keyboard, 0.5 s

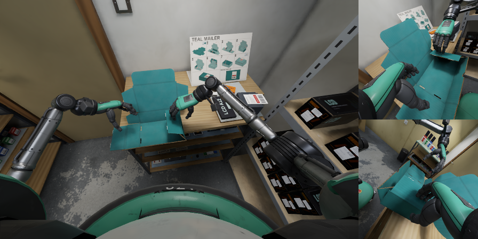R 9 498 373, -16 99 -2, -97 -16 -16, 48, tips 15 15 124, 21 78 125, 4 78 126, -12 79 121, -28 81 109. L -237 460 326, 38 91 -18, -47 3 -88, 84, tips 15 3 124, 21 -96 125, 4 -96 125, -13 -96 122, -27 -95 107. Base. Head 0 53. Camera 1409, 0 81 58, 100 0 0

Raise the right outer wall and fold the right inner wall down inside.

L> a36 r12 k4 q17 l9 x1
